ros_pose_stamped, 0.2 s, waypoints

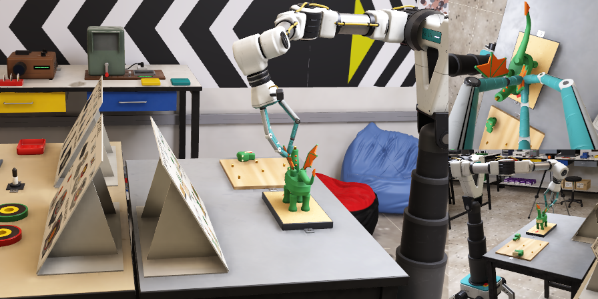R 529 168 182, -37 11 -92, 90 -19 -38, 0, tips 0 -7 196, 5 3 199, -1 4 198. Base. Camera 1002 1827 709, -17 -94 -29, -99 17 3
pose: {position: {x: 0.5294, y: 0.1680, z: 0.1815}, orientation: {x: -0.765, y: -0.613, z: 0.109, w: 0.163}}
gripper: {position: 0.0000}
thumb: {thumb_x: 0.0000, thumb_y: -0.0066, thumb_z: 0.1960}
index: {index_x: 0.0049, index_y: 0.0028, index_z: 0.1986}
middle: {middle_x: -0.0013, middle_y: 0.0043, middle_z: 0.1977}
base: {forward: 0.0000, left: 0.0000, turn_left: 0.000}

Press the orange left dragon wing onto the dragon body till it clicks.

pose: {position: {x: 0.5292, y: 0.1685, z: 0.1832}, orientation: {x: -0.764, y: -0.614, z: 0.113, w: 0.162}}
gripper: {position: 0.0533}
thumb: {thumb_x: 0.0000, thumb_y: 0.0202, thumb_z: 0.1842}
index: {index_x: -0.0344, index_y: -0.0197, index_z: 0.1737}
middle: {middle_x: 0.0334, middle_y: -0.0193, middle_z: 0.1746}
base: {forward: -0.0002, left: -0.0001, turn_left: 0.000}
